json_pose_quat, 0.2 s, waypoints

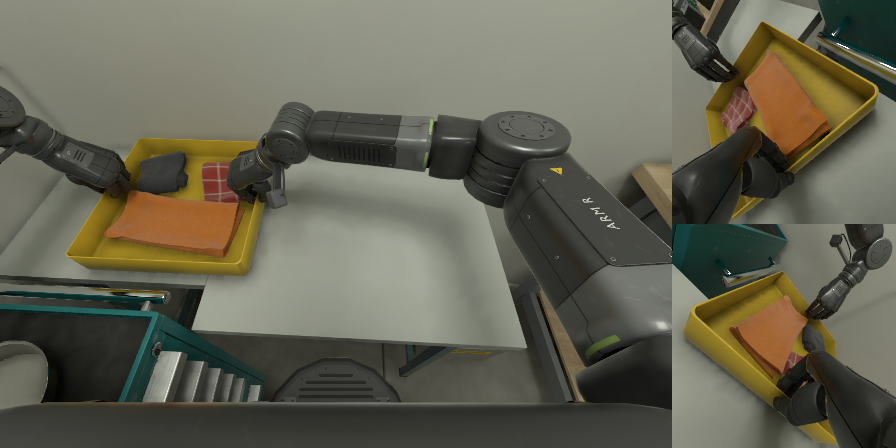R 465 173 55, 21 -1 -98, 4 100 0, 0, tips 16 39 124, 23 51 126, 4 52 124, -12 51 121, -28 50 109. L 477 495 56, 22 29 -93, 4 95 31, 0, tips 15 -40 125, 18 -53 125, 4 -53 124, -13 -51 122, -28 -51 109. Base. Head 0 55. Camera 72 5 536, 56 0 -83, 0 -100 0
{"right": {"position": [0.465, 0.173, 0.055], "rotation": [0.106, 0.020, 0.994, -0.002], "gripper": 0.000, "thumb": [0.016, 0.039, 0.124], "index": [0.023, 0.051, 0.126], "middle": [0.004, 0.052, 0.124], "ring": [-0.012, 0.051, 0.121], "little": [-0.028, 0.050, 0.109]}, "left": {"position": [0.477, 0.495, 0.056], "rotation": [0.105, 0.036, 0.982, 0.152], "gripper": 0.000, "thumb": [0.015, -0.040, 0.125], "index": [0.018, -0.053, 0.125], "middle": [0.004, -0.053, 0.124], "ring": [-0.013, -0.051, 0.122], "little": [-0.028, -0.051, 0.109]}, "base": [0.000, 0.000, 0.000], "head": [0.001, 0.960]}

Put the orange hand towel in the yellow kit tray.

{"right": {"position": [0.464, 0.120, 0.056], "rotation": [0.104, 0.024, 0.994, -0.001], "gripper": 0.001, "thumb": [0.017, 0.065, 0.112], "index": [0.020, 0.038, 0.119], "middle": [0.005, 0.047, 0.121], "ring": [-0.012, 0.048, 0.120]}, "left": {"position": [0.468, 0.441, 0.057], "rotation": [0.105, 0.038, 0.982, 0.151], "thumb": [0.016, -0.069, 0.111], "index": [0.019, -0.039, 0.119], "middle": [0.005, -0.049, 0.122], "ring": [-0.012, -0.047, 0.119]}}
